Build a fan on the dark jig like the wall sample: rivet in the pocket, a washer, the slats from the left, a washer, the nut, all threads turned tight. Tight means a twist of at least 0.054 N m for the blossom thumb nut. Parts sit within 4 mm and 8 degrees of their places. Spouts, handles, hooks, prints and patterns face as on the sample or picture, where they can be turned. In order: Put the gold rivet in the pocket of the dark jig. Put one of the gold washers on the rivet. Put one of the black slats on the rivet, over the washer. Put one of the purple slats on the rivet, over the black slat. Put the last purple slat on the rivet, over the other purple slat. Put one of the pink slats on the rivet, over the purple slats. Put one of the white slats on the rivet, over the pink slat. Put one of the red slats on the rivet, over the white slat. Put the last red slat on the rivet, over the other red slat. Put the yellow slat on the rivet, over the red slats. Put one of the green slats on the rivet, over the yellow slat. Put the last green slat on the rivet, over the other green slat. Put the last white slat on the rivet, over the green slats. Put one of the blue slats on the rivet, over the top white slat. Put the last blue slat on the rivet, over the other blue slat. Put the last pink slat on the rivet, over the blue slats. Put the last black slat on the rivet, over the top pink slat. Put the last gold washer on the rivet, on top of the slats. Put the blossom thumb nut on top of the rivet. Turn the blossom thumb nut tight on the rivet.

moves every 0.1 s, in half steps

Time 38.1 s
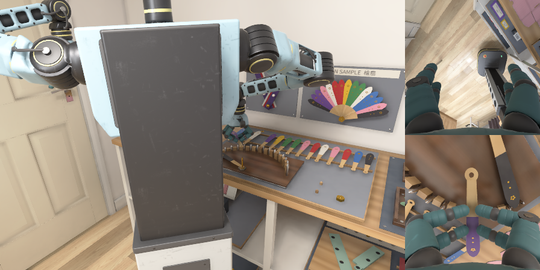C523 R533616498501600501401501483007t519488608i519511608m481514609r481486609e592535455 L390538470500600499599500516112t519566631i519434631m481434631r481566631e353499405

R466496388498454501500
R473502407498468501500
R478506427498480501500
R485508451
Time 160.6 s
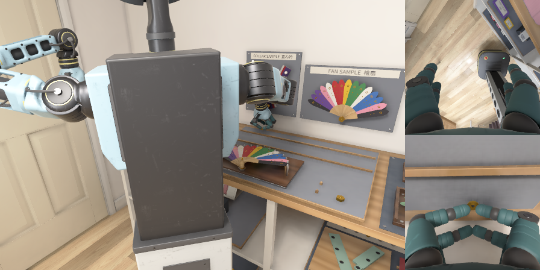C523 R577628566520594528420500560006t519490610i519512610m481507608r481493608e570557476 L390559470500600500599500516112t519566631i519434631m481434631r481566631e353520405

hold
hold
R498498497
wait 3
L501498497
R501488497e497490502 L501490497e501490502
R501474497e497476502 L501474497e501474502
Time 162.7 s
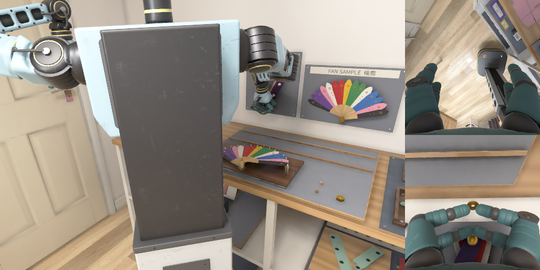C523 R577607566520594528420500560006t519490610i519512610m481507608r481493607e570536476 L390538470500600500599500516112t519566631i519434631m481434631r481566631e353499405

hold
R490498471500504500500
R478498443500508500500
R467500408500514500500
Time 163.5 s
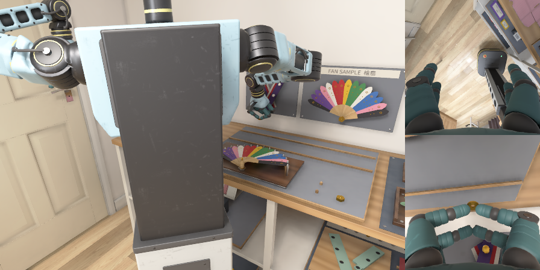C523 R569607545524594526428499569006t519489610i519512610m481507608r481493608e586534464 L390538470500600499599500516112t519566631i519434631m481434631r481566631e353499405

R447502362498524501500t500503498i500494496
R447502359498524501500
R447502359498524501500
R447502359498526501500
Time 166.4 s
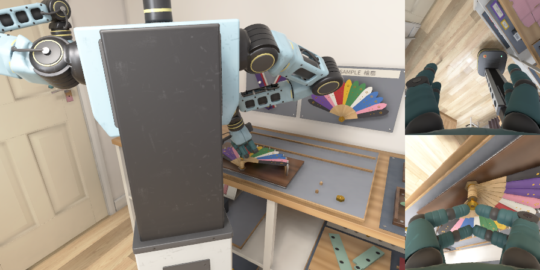C523 R539615467533594511468500595007t519489610i519511609m481507608r481493608e593540449 L390538470500600500599500516112t519566631i519434631m481434631r481566631e353499406

R500516500t500502499i500498498m500500499r500500499
R499514498500500500500t500501500i500499500m500500499r500500499
R499510498t500499500i500501500m500501500r500499500
Rt500496500i500503500m500503500r500497500
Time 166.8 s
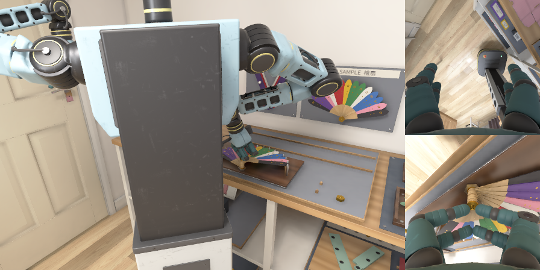C523 R539617467533594511468500595007t519489610i519512609m481508608r481492608e592541450 L390538470500600500599500516112t519566631i519434631m481434631r481566631e353499406

Rt500494500i500506500m500505501r500495501
Ri500505500m500509501r500491501
hold
R502500499t500499499
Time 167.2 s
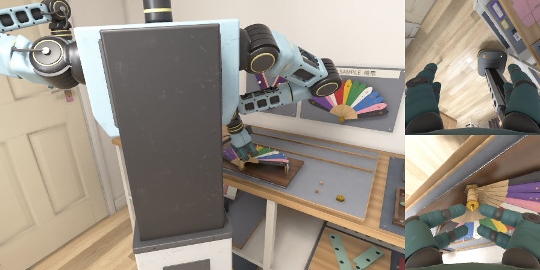C523 R539617467533594511468500595017t519483610i519517609m481515609r481485609e592541450 L390538470500600500599500516112t519566631i519434631m481434631r481566631e353499406

hold
R502498499t500497500i500503500m500504500r500496500
R502488496t500497500
R508478498498496501500
R531474501499486505500
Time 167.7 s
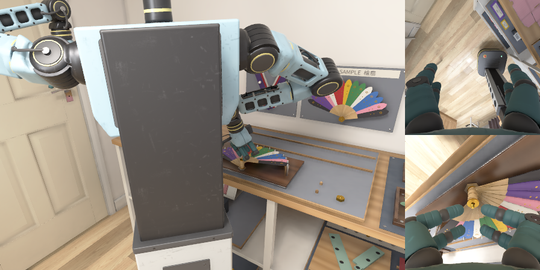C523 R539616467532594511468500595023t519480609i519519609m481519609r481481609e593540449 L390538470500600500599500516112t519566631i519434631m481434631r481566631e353499406

R560476507496474509500
R597482510494464513500
R622486507494460513500
R637490489494460513500
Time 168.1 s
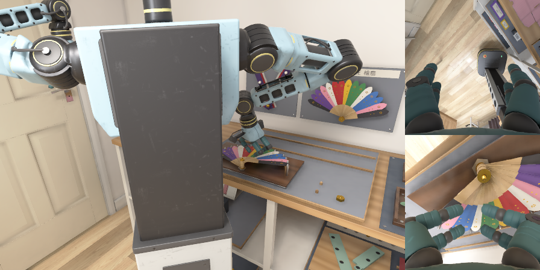C523 R551613468525596512453501588024t519480609i519520609m481520609r481480609e601525440 L390538470500600500599500516112t519566631i519434631m481434631r481566631e353499405

R638492463494462513500e521348386
R629494431493464511500
R615494407493464511500
R591496383490462511500
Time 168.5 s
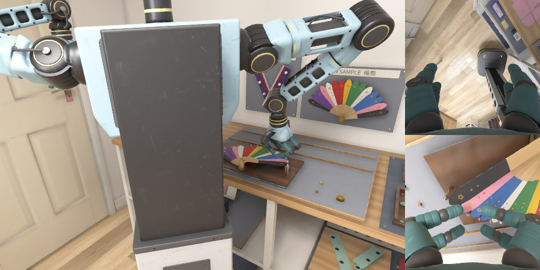C523 R569613462517598513438500578024t519480609i519520609m481520609r481480609e603502423 L390538470500600499599500516112t519566631i519434631m481434631r481566631e353499406

R574496370488458512500
R567496370487452513500
R572498374484448512500
R587500388482446513500
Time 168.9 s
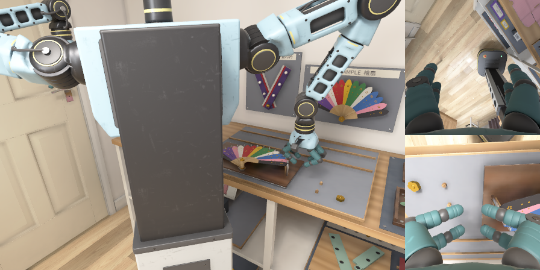C523 R583612441507599510419500559024t519480609i519520609m481520609r481480609e598486416 L390538470500600500599500516112t519566631i519434631m481434631r481566631e353499406

R603510402481448511500
R606534416484456509500
R600562429487466505500
R577578445
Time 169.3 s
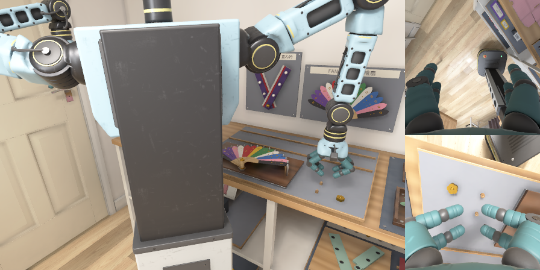C523 R599616427500600502407499536024t519480609i519520609m481520609r481480609e598485421 L390538470500600500599500516112t519566631i519434631m481434631r481566631e353499406

R554578461496490500500
R529556478497496499500
R512532488
hold
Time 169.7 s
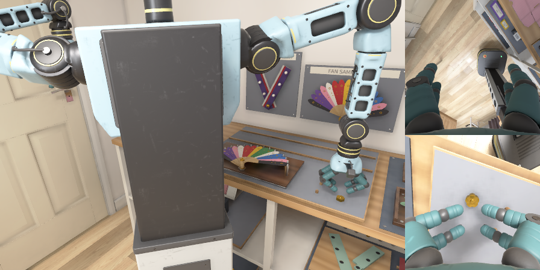C523 R606627422499600500405499532024t519480609i519520609m481520609r481480609e602495421 L390538470500600500599500516112t519566631i519434631m481434631r481566631e353499406

hold
hold
hold
R500510500
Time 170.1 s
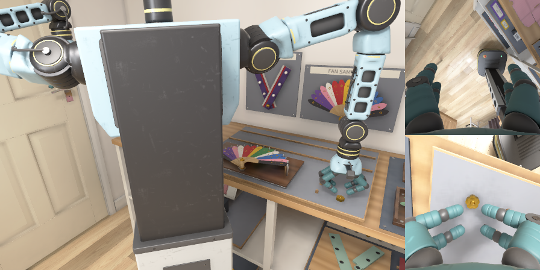C523 R606627422500600500405500532024t519480609i519520609m481520609r481480609e602496421 L390538470500600500599500516112t519566631i519434631m481434631r481566631e353499406

R499520503502500499500
R499524503
R499522503t500505500i500495500m500495500r500505500
R500516500
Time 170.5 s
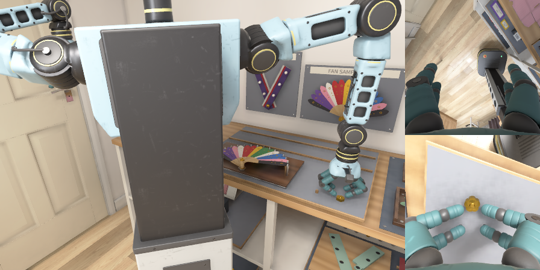C523 R606631422500600500405500532020t519482609i519518609m481518609r481482609e603499420 L390538470500600500599500516112t519566631i519434631m481434631r481566631e353499406

R499512498t500505500i500495500m500495500r500505500
R499506498t500505500i500495500m500495500r500505500
Rt500500501i500497500m500495500r500505500
Rt500499500i500500499m500495500r500505500
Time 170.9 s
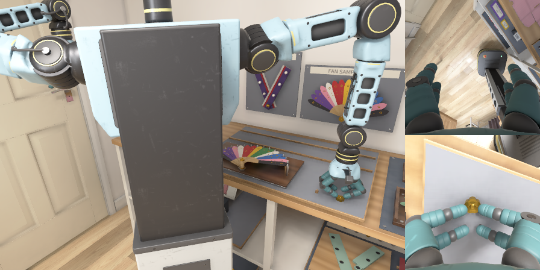C523 R606631422500600500405500532014t519485609i519515610m481512609r481488609e603500420 L390538470500600500599500516112t519566631i519434631m481434631r481566631e353499406

Ri500500499m500495500r500505500
Rm500495500r500505500
Rm500495500r500505500
Rm500495500r500505500
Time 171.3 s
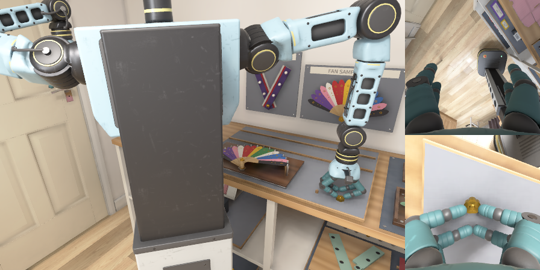C523 R606632422500600500405500532015t519485609i519515609m481507609r481493609e603500421 L390538470500600500599500516112t519566631i519434631m481434631r481566631e353499406

Rt500501500i500497499m500499499r500501499
Rt500502499i500496498m500498497r500502497
R499498498
Rt500503499i500495498m500497497r500503497
R501496497
R502494499t500503499i500496498m500497498r500503498
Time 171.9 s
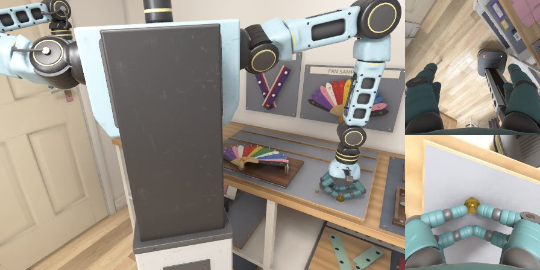C523 R606631422500600500405500532012t519486608i519514608m481506608r481494608e603500420 L390538470500600500599500516112t519566631i519434631m481434631r481566631e353499406

R500486500i500495497m500496497r500504497
R498472501t500504498i500494496m500495497r500505497
R496452500
R490430503
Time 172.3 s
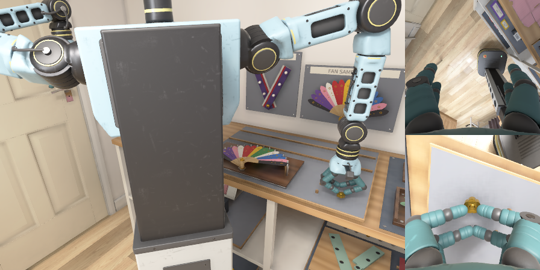C523 R606628422500600500405500532012t519486609i519514608m481506608r481494608e602496421 L390538470500600500599500516112t519566631i519434631m481434631r481566631e353499406

R475412512
R455404526
R427426545
R403456560
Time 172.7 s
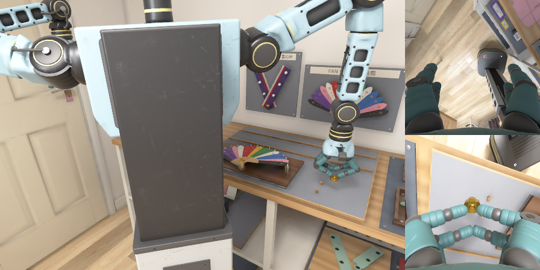C523 R599613427501600500405501532012t519486609i519514608m481506608r481494608e597483424 L390538470500600500599500516112t519566631i519434631m481434631r481566631e353499406

R386482570
R381494575
R382498579501496502500
R385498584501488502500e510530541
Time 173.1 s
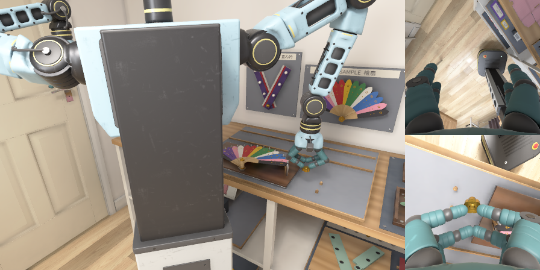C523 R580612439501600500405501531012t519486609i519514608m481506608r481494608e596482430 L390538470500600500599500516112t519566631i519434631m481434631r481566631e353499406

R392498592501476502500
R397498598501464502500
R394498595501450502500
R387498588501438502500
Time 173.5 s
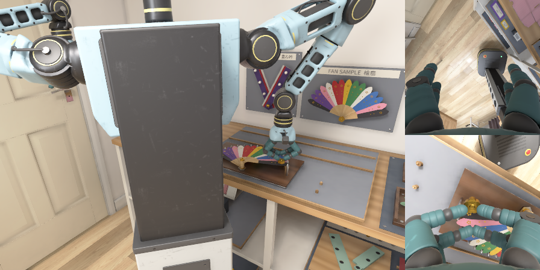C523 R564612454501600500401501512012t519486609i519514608m481506608r481494608e598490437 L390538470500600500599500516112t519566631i519434631m481434631r481566631e353498406

R376500573501428502500
R369498561501422502500
R370498551501418502500
R377500547503420501500e496732461
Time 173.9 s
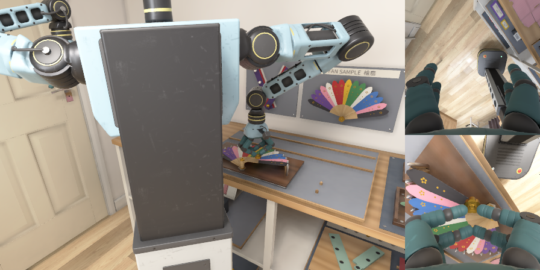C523 R543612464500600499405500470012t519486609i519514608m481506608r481494608e602513438 L390538470500600500599500516112t519566631i519434631m481434631r481566631e353499405

R401508540503436501500e474708467
R424516533503454501500
R453516518500472500500
R476510510
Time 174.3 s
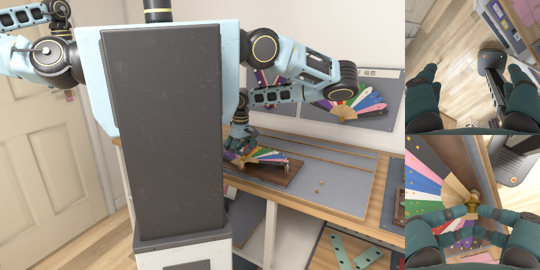C523 R532614469500600500415500447012t519486609i519514608m481506608r481494608e598541434 L390538470500600500599500516112t519566631i519434631m481434631r481566631e353499406

hold
hold
R501500497503500501500
hold
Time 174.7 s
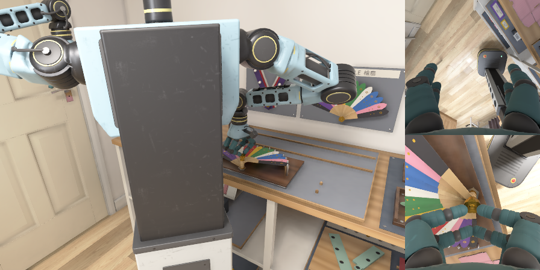C523 R531615469500600500416500446012t519486609i519514608m481506608r481494608e597543434 L390538470500600500599500516112t519566631i519434631m481434631r481566631e353499406

hold
hold
R500502500
R500506500498500501500
R502510499
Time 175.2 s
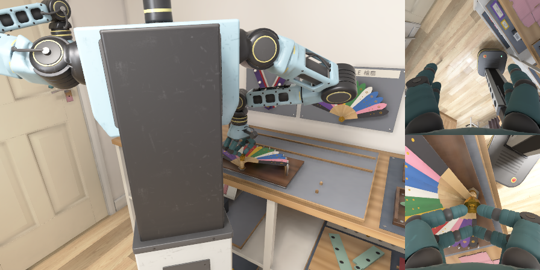C523 R531615469500600501416500446012t519486609i519514608m481506608r481494608e597543434 L390538470500600500599500516112t519566631i519434631m481434631r481566631e353499406

R502510499
R502508499
hold
hold
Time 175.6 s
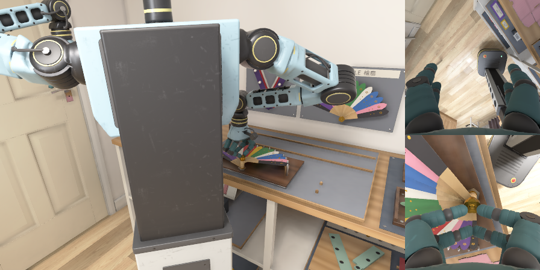C523 R531617469500600500416500446012t519486609i519514608m481506608r481494608e597543434 L390538470500600500599500516112t519566631i519434631m481434631r481566631e353499406

hold
R504500500500522500500t500506496i500491495m500493495r500507495
R508500502500546500500i500491494
R514502504500582500500m500492495
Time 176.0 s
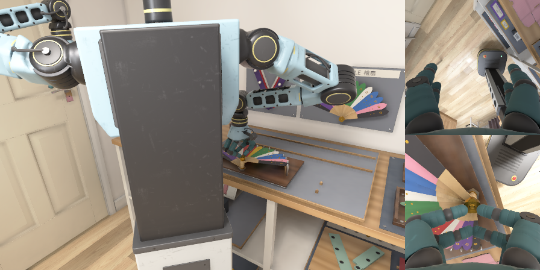C523 R532617469500600500412500453012t519486608i519514609m481506608r481494608e597543434 L390538470500600500599500516112t519566631i519434631m481434631r481566631e353499406

R518502503500610500500i500490494r500507495
R521500499500628500500
R523500496500638500500e503500473
R524500493500640500500e504500467
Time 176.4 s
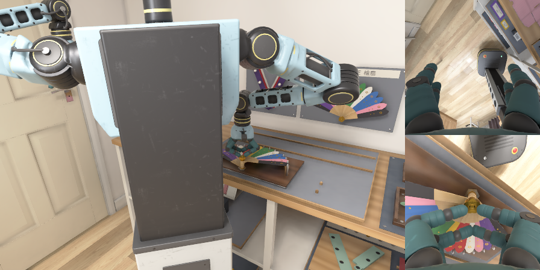C523 R534617470500600500401500514012t519486608i519514609m481505608r481494608e598543431 L390538470500600500599500516112t519566631i519434631m481434631r481566631e353499406

R522502490499642498500e504502467
R519502484499642498500e502504464
R517502481499642498500e498512457
R513500478502642499500
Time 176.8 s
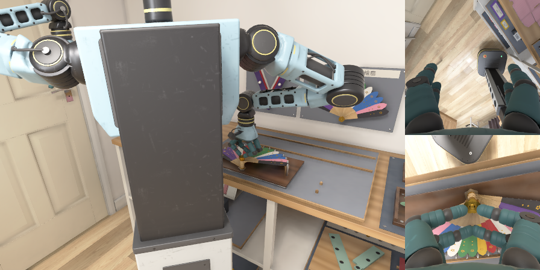C523 R537617468500600499438500579012t519486608i519514609m481505608r481494608e598543426 L390538470500600500599500516112t519566631i519434631m481434631r481566631e353499406

R509502476502642499500
R505502476502642499500
R501502474499642498500
R497502476499642498500
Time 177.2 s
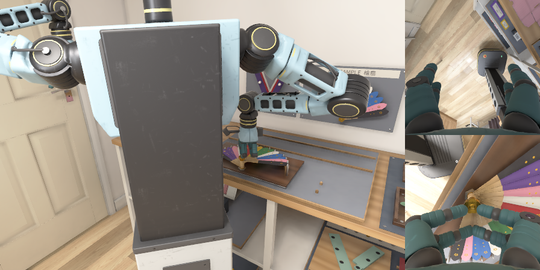C523 R539617465499600500510500599012t519486608i519514609m481505608r481494608e596548416 L390538470500600500599500516112t519566631i519434631m481434631r481566631e353499406

R493502476499642498500
R488502479499642498500
R484502481500642500500
R479502484500642500500
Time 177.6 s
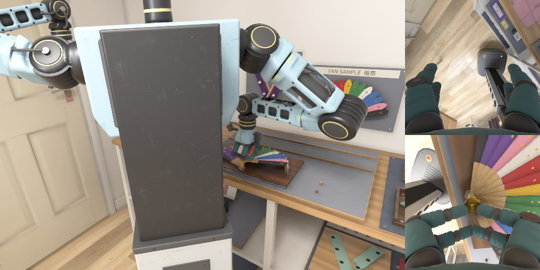C523 R537617462500600500576500565012t519486608i519514609m481505608r481494608e586558403 L390538470500600500599500516112t519566631i519434631m481434631r481566631e353499406

R480502489500638500500
R480502493499620498500
R484500496499596498500t500505497i500492495m500494496r500506496e426540469
R487498498499562498500t500502499i500497498m500498498r500502498
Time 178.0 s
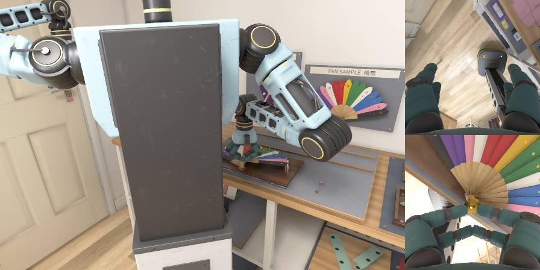C523 R534617460500600500600500502012t519486608i519514609m481505608r481494608e572567394 L390538470500600500599500516112t519566631i519434631m481434631r481566631e353499406

R495496499500530500500t500499500i500501500m500501500r500499500
R503496501500488500500t500496500i500504500m500503500r500497500
R509496499500452500500t500494500i500506500m500505500r500495500
R515498503500410500500t500494500i500506500m500513500r500488500
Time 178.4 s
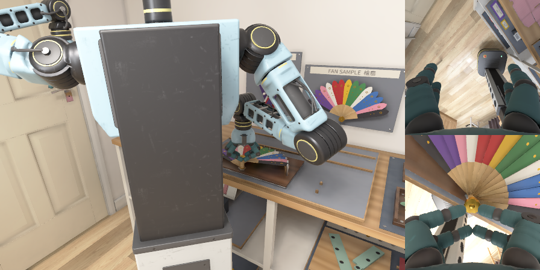C523 R534616460500600500600500498018t519483609i519516609m481508608r481492608e571567394 L390538470500600500599500516112t519566631i519434631m481434631r481566631e353499406

R521500504500376500500t500497500r500488500e593446552
R522500510501354502500
R522500513499344503500m500505500r500495500
R517500518498340501500
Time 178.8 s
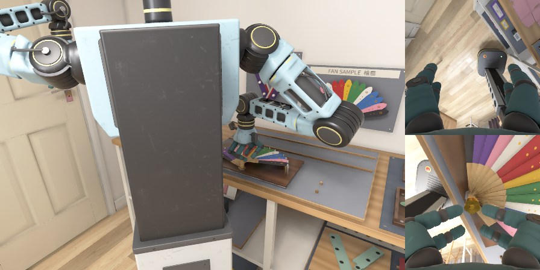C523 R537616462500600500577500564024t519480609i519520609m481519609r481480608e586558403 L390538470500600500599500516112t519566631i519434631m481434631r481566631e353499406

R514498520498338501500
R509498523500338500500
R504498523501338502500
R498500524501340502500
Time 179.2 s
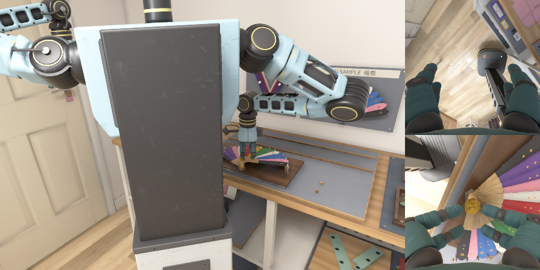C523 R538616465500600500511500599025t519480609i519520609m481521609r481479608e596548417 L390538470500600500599500516112t519566631i519434631m481434631r481566631e353499406

R494500522498340501500
R488500519498340501500
R484498516500338500500
R479498512500338500500
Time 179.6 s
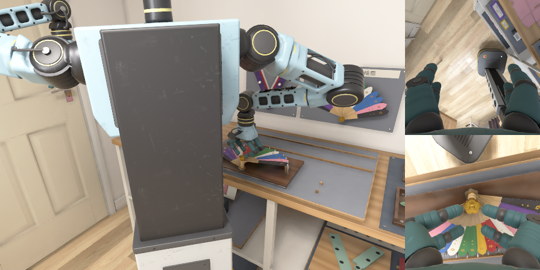C523 R537616469500600500424500564025t519480609i519520609m481521609r481479608e598542428 L390538470500600500599500516112t519566631i519434631m481434631r481566631e353499406

R476498507500338500500
R476500503500338500500
R475500496500338500500
R476500491498338501500
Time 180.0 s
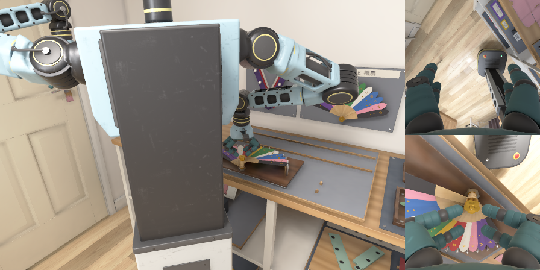C523 R533616470500600500400500493025t519480609i519520609m481521609r481479608e597543433 L390538470500600500599500516112t519566631i519434631m481434631r481566631e353499406

R479498484498338501500
R482498481498338501500
R487498478501338502500
R492500475501338502500
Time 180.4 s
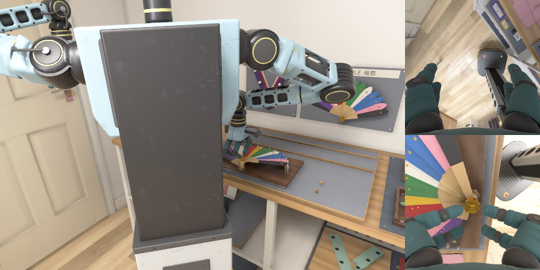C523 R530616467500600500451500413025t519480609i519520609m481521609r481479608e597542436 L390538470500600500599500516112t519566631i519434631m481434631r481566631e353499406

R495500473501338502500
R503502473500338500500
R505502474500342500500t500504500i500495500m500495500r500504500
R508502479500362500500
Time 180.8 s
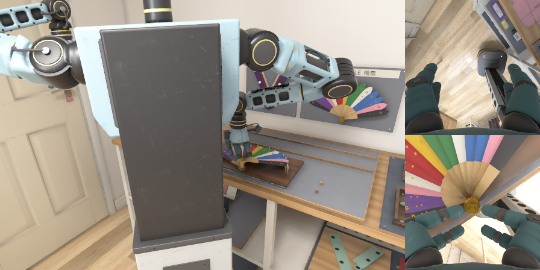C523 R530616463500600500535500406023t519480609i519520609m481520609r481480608e598539438 L390538470500600500599500516112t519566631i519434631m481434631r481566631e353499406

R510502482500390500500t500504500r500504500
R507500489500430500500t500504500i500495500m500495500r500504500
Rt500504500i500495500m500495500r500504500
Rt500504500i500495500r500504500
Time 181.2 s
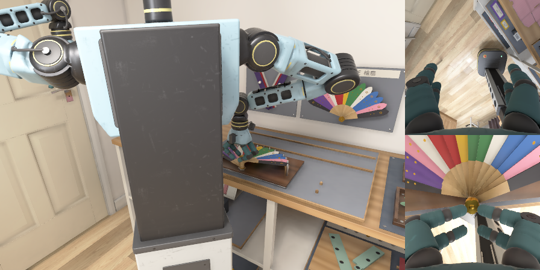C523 R531617461500600500575500433012t519486609i519514609m481514609r481485608e599536438 L390538470500600500599500516112t519566631i519434631m481434631r481566631e353499406

Rt500501500i500501500m500495500r500504500
Rt500499500i500501500m500495501r500504501
Rr500504501
R500500500500504500500t500499500m500495500r500504501
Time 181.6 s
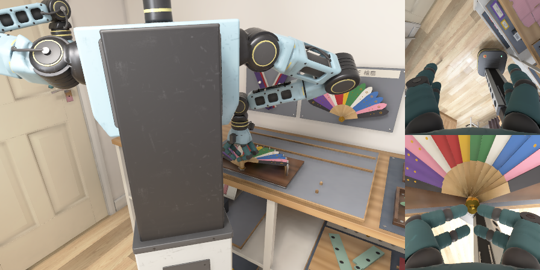C523 R531617461500600500576500435013t519485609i519514609m481509609r481489609e599536438 L390538470500600500599500516112t519566631i519434631m481434631r481566631e353499406

R498500501500522500500m500495500r500505500
R496502505500548500500r500505500
R492502510500584500500t500502499i500497499m500498498r500502498
R490502515500616500500t500506496i500491494m500492493r500508493e493528492
